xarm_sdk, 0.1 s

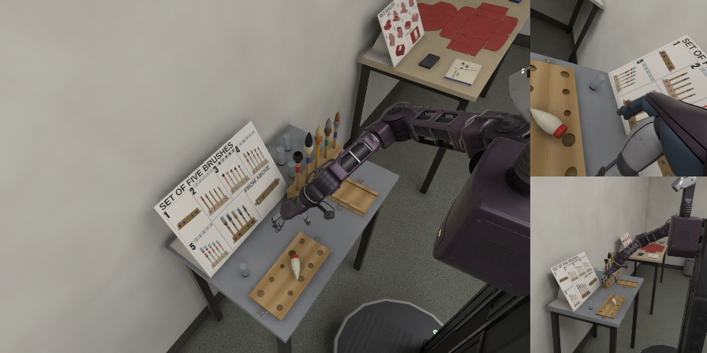R 475 7 122, -1 0 -100, 76 64 0, 81, tips 13 -10 103, 20 86 105, 5 89 105, -8 34 55, -18 33 50. Base. Camera 182 496 1058, 39 -50 -77, -84 -54 -7
arm.set_servo_cartesian([474.9, 7.4, 121.6, -179.7, -0.1, 130.1])
arm.set_gripper_position(850)
arm.move_thumb(12.5, -10.0, 103.2)
arm.move_index(19.8, 85.8, 105.4)
arm.move_middle(5.1, 89.1, 105.5)
arm.move_ring(-8.2, 33.9, 55.4)
arm.move_little(-17.8, 32.9, 50.1)
base.move(0.0, 0.0, 0.0)

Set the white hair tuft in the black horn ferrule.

arm.set_servo_cartesian([475.3, 6.1, 121.4, -179.7, -0.1, 130.1])
arm.move_thumb(12.5, -10.4, 103.0)
arm.move_index(20.4, 89.3, 104.0)
arm.move_middle(4.8, 89.6, 105.4)
arm.move_ring(-8.2, 33.9, 55.3)
arm.move_little(-17.2, 33.0, 50.2)
base.move(-1.0, 7.7, -0.6)
